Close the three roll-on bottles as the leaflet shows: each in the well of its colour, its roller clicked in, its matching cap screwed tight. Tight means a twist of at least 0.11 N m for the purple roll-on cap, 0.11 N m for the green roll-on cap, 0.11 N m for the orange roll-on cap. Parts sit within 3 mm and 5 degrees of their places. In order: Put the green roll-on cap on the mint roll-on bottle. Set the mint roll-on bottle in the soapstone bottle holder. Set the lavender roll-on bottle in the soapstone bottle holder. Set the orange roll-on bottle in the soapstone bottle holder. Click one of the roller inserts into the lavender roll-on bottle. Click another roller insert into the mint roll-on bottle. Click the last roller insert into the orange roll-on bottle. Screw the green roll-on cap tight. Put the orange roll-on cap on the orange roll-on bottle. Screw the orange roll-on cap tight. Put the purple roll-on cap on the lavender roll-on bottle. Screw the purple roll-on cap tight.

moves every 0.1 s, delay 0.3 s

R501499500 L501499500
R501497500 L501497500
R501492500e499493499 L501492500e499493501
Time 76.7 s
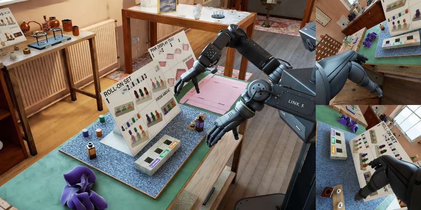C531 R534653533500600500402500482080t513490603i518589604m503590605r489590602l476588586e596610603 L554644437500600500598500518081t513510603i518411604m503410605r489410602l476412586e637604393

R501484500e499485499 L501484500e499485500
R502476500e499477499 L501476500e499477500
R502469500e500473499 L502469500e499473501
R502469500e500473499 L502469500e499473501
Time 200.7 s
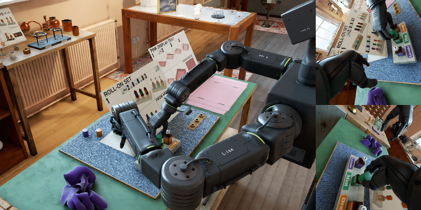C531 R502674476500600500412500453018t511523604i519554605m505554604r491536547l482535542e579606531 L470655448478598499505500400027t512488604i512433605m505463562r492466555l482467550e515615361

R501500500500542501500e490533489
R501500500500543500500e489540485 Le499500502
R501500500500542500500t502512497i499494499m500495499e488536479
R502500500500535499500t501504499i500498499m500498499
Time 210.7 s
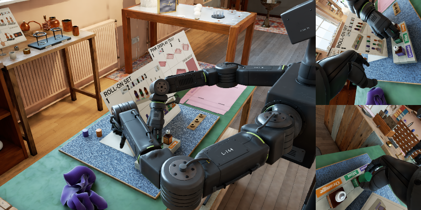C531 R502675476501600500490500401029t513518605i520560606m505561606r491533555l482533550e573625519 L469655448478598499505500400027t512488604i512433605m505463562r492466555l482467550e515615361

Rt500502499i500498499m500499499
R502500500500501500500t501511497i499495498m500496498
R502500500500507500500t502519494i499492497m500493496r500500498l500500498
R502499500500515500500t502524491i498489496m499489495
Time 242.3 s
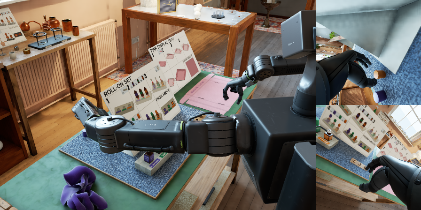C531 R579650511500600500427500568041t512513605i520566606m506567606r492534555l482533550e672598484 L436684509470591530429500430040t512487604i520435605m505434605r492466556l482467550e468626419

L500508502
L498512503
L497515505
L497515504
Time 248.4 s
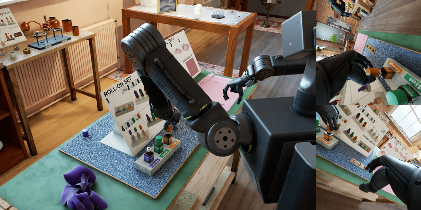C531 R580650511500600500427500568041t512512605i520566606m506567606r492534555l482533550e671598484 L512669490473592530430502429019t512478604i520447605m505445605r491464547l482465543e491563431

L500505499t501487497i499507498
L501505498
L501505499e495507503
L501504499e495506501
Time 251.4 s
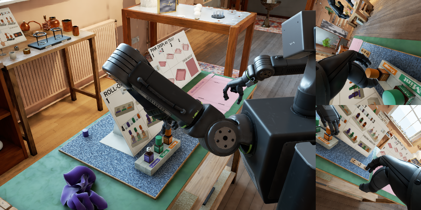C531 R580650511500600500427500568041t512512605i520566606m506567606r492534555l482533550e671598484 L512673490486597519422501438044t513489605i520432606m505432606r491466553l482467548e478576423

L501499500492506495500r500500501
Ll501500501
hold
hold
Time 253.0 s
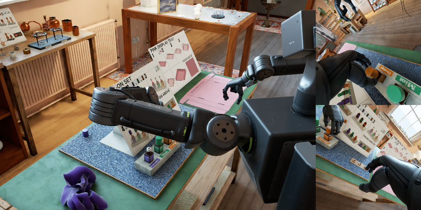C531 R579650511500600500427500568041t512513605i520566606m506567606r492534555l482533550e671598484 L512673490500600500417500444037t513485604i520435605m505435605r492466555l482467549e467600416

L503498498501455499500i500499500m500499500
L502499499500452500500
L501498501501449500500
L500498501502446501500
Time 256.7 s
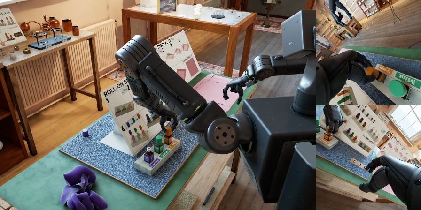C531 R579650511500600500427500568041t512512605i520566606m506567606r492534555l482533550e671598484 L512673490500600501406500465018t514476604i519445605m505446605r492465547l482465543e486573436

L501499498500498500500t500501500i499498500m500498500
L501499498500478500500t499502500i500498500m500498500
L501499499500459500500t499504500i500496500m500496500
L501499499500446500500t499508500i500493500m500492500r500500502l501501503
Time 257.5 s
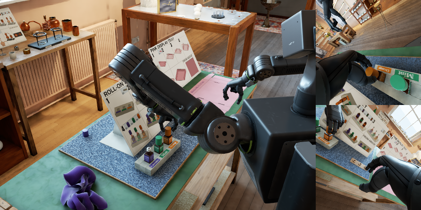C531 R579650511500600500427500568041t512512605i520566606m506567606r492534555l482533550e671598484 L511673490500600500407500464029t513482604i520440605m505440605r492466549l482466544e481577433

L500499498500439501500r500500502l500500503
L500499498500440501500
L501499498500440500500
L501500498500440500500r500500501e500517522
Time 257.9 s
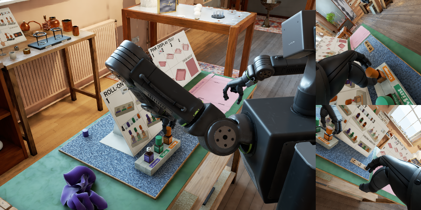C531 R579650511500600500427500568041t512512605i520566606m506567606r492534555l482533550e671598484 L512673490500600500455500411037t513486604i520436605m505436605r492467553l482467549e481573427

L501500498500440501500t500499500m500501500e505519530
L501500498500449501500t500495500i500504500m500505500
L502499498500462501500
L502499499500477501500t500495500i500504500m500505500
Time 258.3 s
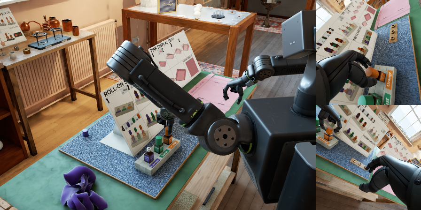C531 R579650511500600500427500568041t512512605i520566606m506567606r492534555l482533550e671598484 L511673490501600500527500404038t513486604i520436605m505436605r492466555l482467550e481575430

Lt500496500i500504500m500505500
Lt500496500i500504500m500505500
Lt500496500i500504500m500505500
Lt500496500i500504500m500505500
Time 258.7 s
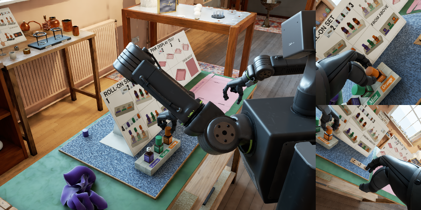C531 R580650511500600500427500568041t512512605i520566606m506567606r492534555l482533550e671598484 L511673490500600500571500430029t513482604i520440605m505440605r492466555l482467550e484578439

Lt500501500i500504500m500500499
Li500504500
Lt500494499i500501500m500503499
Lt501487497i500503499m500507499r500500498l500500498
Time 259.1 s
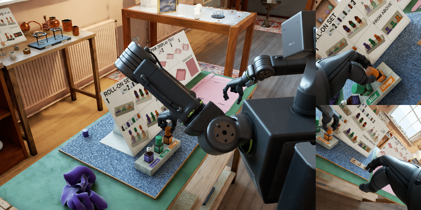C531 R579650511500600500427500568041t512512605i520566606m506567606r492534555l482533550e671598484 L511673490499600500573500432021t513479605i520444605m505445606r492466555l482467550e485578440

L500500499t501486497
Lt501489497m500506498r500500497l501500498
Lt500489497i499505498m499507497l501500498
Lr500500498
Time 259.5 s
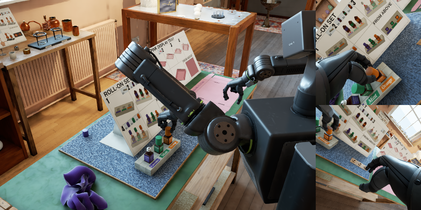C531 R580650511500600500427500568041t512512605i520566606m506567606r492534555l482533550e671598484 L511673490499600500573500432020t513478604i520445605m505445605r492466555l482467549e485578440

Lr500500498l500500498
L501500499500502500500t500486496m500507497r500500498l500500498
L501500499500508500500t501485496i499506499m500508497r499500498
L501500499500517500500r499500498l500500498
L500499499500529500500r500500498
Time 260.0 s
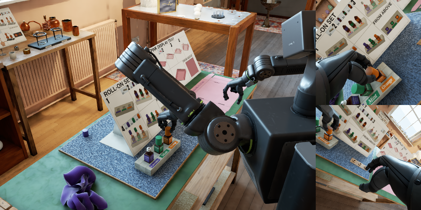C531 R580650511500600500427500568041t512512605i520566606m506567606r492534555l482533550e671598484 L511673490499600500573500432019t513477604i520445605m505446605r492466551l483467546e485578440

L500499499500538500500t500483495i499508498m500509497r500499498l500499498
L501500499500543500500t500482494i499508497m500510496
L501500499500545499500t500480493i499509497
L501500499500545499500t501479493i499509497m500511495r500499499l500499499
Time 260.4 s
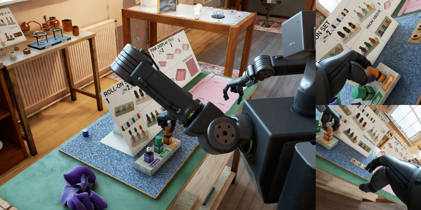C531 R580650511500600500427500568041t512512605i520566606m506567606r492534555l482533550e671598484 L511673490499600499555500416019t514477604i520445605m505446605r492467549l482467544e482578436

L501499499501545500500e500489487
L501499499501545500500i498509497r500499499
L501499499500545500500r499499499
L501500499500545500500
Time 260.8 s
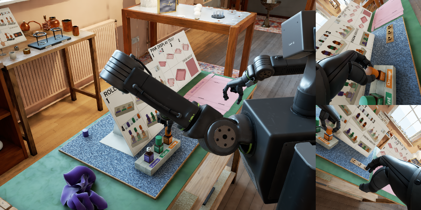C531 R579650511500600500427500568041t512512605i520566606m506567606r492534555l482533550e671598484 L511674490500600500504500400018t513477604i520446605m505446605r492465548l482465543e477579425

L501499499500545500500
L501499498500545499500
L501499499499545499500
L501500499499545499500e506509521
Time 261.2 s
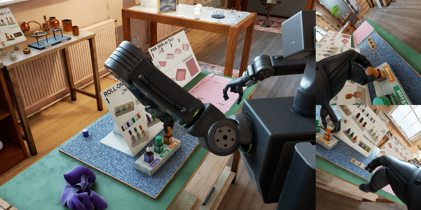C531 R580650511500600500427500568041t512512605i520566606m506567606r492534555l482533550e671598484 L511674490499600501450500413018t513477604i519446605m505447605r491464547l482465542e480573426

L501499499500545500500e499517517
L501500498500545500500e495522515
L500500498500542500500t500486496i499506498m500507497e495523515
L500500499499534500500t500497499i500501499m500502499
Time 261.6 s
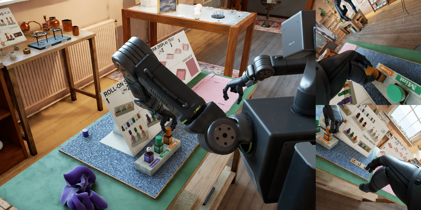C531 R579650511500600500427500568041t512512605i520566606m506567606r492534555l482533550e671598484 L511674490500600500412500453018t513477604i519446605m505447605r491464547l482465542e484573433

L501499499500523500500t500501500i500499500m500499500
L501499499500506500500t500502500i500499500m500499500
L501499499500489500500t500502500i500498500m500498500
L501499498500468500500t500502500i500498500m500498500
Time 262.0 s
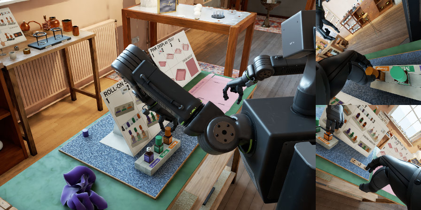C531 R579650511500600500427500568041t512512605i520566606m506567606r492534555l482533550e671598484 L511674490500600500400500499020t513478604i520445605m505446605r491464547l482465542e483579438

L501499498500452500500t499506500i500493500m500492500r500500501l500500501
L501499499500443500500t499507500i500493500m500492500r500501505l500501502
L501499499500440500500t499505500l501502505
L501499499500439500500m501497500r500501503l500501503
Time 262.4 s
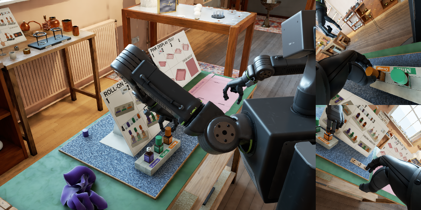C531 R579650511500600500427500568041t512512605i520566606m506567606r492534555l482533550e671598484 L511674490500600500402500481025t514480604i520443605m505443605r491464547l482465542e482579437

L501499499500439501500r501502503
L501499499500440501500r501501503l500500501
L500499498500440501500e503498504
L500499498501440500500r500499503l501501503
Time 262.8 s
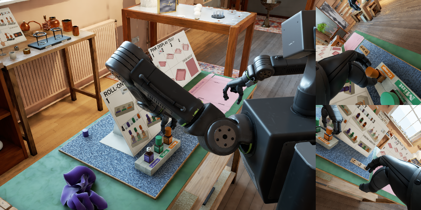C531 R579650511500600500427500568041t512512605i520566606m506567606r492534555l482533550e671598484 L511674490501600500440500420037t513486604i520436605m505436605r491466551l482467546e481574428

L501499498501440501500l501500503e501513519
L501500499500440501500e501520526
L501500498499444501500t500496500i500503500m500504500l500500501
L502500498500455500500t500495500m500505500
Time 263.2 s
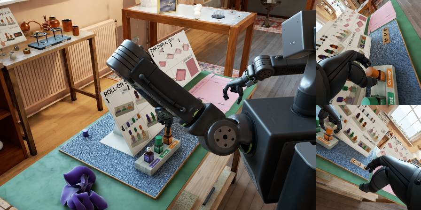C531 R580650511500600500427500568041t512513605i520566606m506567606r492534555l482533550e671598484 L511674490500600500509500400038t513486604i520436605m506436605r492466555l482467548e482573428

L502499498500469501500t500495500i500504500
L502499499500484501500t500495500i500503501m500505500
Lt500496500i500503501m500505500
L501500499500499500500t500496500i500504500m500505500
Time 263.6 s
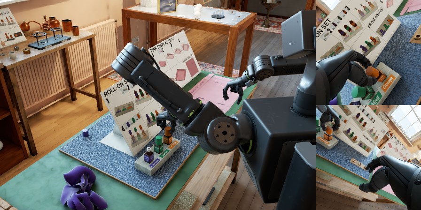C531 R579650511500600500427500568041t512513605i520566606m506567606r492534555l482533550e671598484 L511674490500600500566500425031t513483604i520438605m506439605r492466556l482467550e483578437

Lt500496500i500506500m500505500
Lt500496500i500506500m500505500
L501499499500502500500t500501500i500503500m499500500
L501499499500508500500t500493498i500502499m500503499r500500499
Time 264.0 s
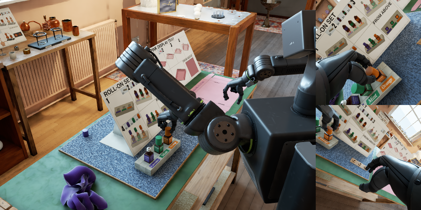C531 R580650511500600500427500568041t512512605i520566606m506567606r492534555l482533550e671598484 L511674490499600500573500432022t513478605i520442605m506444605r492466556l482467550e485578440

L501500499500517500500t501484495i499506498m499506497r500500497l500500498
L500500499500528500500t502476491i499509496m500510495l501500498
L500499499500538500500t502478492i499510496
L501499499500543500500i499511497m500511496r500500498l501500498
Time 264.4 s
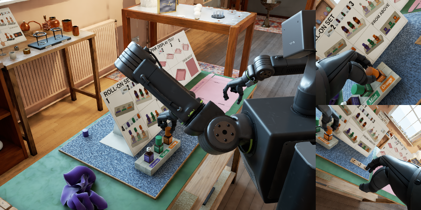C531 R580650511500600500427500568041t512513605i520566606m506567606r492534555l482533550e671598484 L511674490500600499569500428020t513478605i520445606m505446605r492466555l482467550e485578439

L501499499501545499500i498511497r500500498e487498472
L501499499501545499500r500500498l500500498
L501499499500545500500
L501499499500545500500t501479493r500500498l500500498
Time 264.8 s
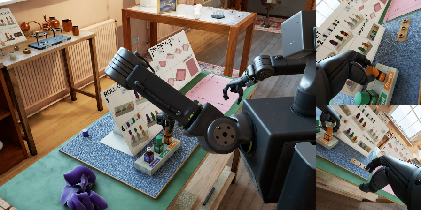C531 R579650511500600500427500568041t512512605i520566606m506567606r492534555l482533550e671598484 L511674490499600499531500405018t514476604i521445605m505446605r492466552l483467547e479579430

L501499499500545500500
L501499499500545500500
L501499498500545500500r499499498l500499499
L501499498500545499500
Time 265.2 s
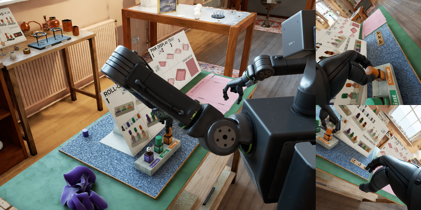C531 R579650511500600500427500568041t512512605i520566606m506567606r492534555l482533550e671598484 L511674490499600500476500403018t514476604i520445605m505446605r492466550l482467545e478576425

L501499499500545499500
L501499499499545500500e506509521
L502499499499545500500t500479492r500499499l500499499e501516518
L501499498499545500500e497521517
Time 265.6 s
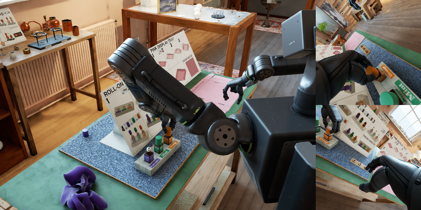C531 R579650511500600500427500568041t512512605i520566606m506567606r492534555l482533550e671598484 L511674490500600501428500430018t514476604i520445605m505446605r491465548l482466544e482572429

L500499498500542500500t500486496i499507498m500507497
L500499498500534500500t500497499i500502499m500502499r500501500l500501501
L501500499500523500500t500501500i500499500m500499500r500501501l500501501e501512511
L502499499500506500500t500501500i500498500m500499500
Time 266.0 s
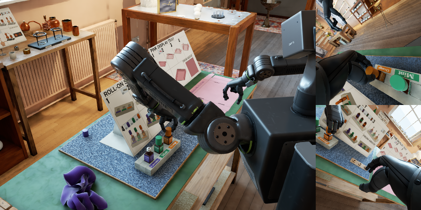C531 R579650511500600500427500568041t512512605i520566606m506567606r492534555l482533550e671598484 L511674490500600500402500479018t513476604i520445605m505446605r491465548l482465543e483577435

L501499499500489500500t500501500i500498500m500498500e492504491
L501499498500468500500t500502500i500497500m500497500
L501499498500452500500t499507500i500494500m500492500r500500501l501500501
L501499499500443500500t499508500i500493500m500491500r500500502l501501502
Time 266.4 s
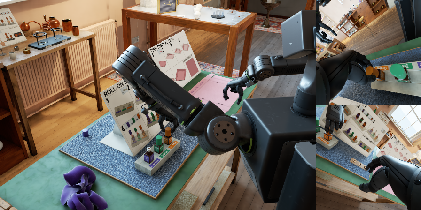C531 R580650511500600500427500568041t512512605i520566606m506567606r492534555l482533550e671598484 L511674490500600500400500502022t514478604i520443605m505445605r492466548l482466544e483581439

L501499499500440500500i500495500m500493500r500499504l501501504
L501499499500440500500m500497500r500500504
L501499499500439500500t500501500l500500503
L500499499500440501500l500500502
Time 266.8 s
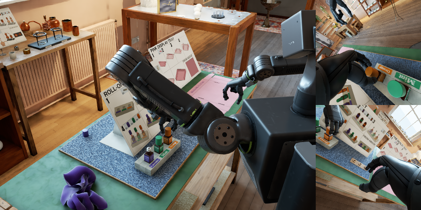C531 R579650511500600500427500568041t512512605i520566606m506567606r492534555l482533550e671598484 L511674490500600500415500448035t513484604i520437605m505437605r492466550l482467545e480577431

L500499498500440501500r500500502
L501499498501440501500l500500501e502506511
L501499498501440501500l500500501e497517516
L501500498500440501500r500501501e499522524
